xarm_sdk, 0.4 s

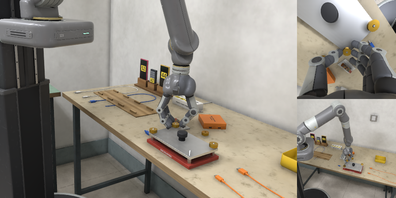R 514 162 65, 0 0 -100, -98 -19 0, 24, tips 0 -23 175, 30 22 177, 0 24 178, -30 22 177. Base. Camera 874 -800 458, -42 86 -30, 89 46 5
arm.set_servo_cartesian([514.3, 161.8, 65.1, 179.9, 0.2, -79.1])
arm.set_gripper_position(133)
arm.move_thumb(0.0, -23.2, 174.7)
arm.move_index(30.3, 21.7, 177.2)
arm.move_middle(0.0, 23.8, 178.0)
arm.move_ring(-30.3, 21.6, 177.3)
base.move(0.0, 0.0, 0.0)

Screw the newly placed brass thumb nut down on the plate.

arm.set_servo_cartesian([513.9, 160.9, 65.0, 179.8, 0.2, -124.1])
arm.set_gripper_position(44)
arm.move_thumb(0.0, -17.2, 172.6)
arm.move_index(30.3, 17.7, 176.2)
arm.move_middle(0.0, 17.8, 176.0)
arm.move_ring(-30.3, 17.6, 176.2)
base.move(-0.2, 0.0, 0.0)
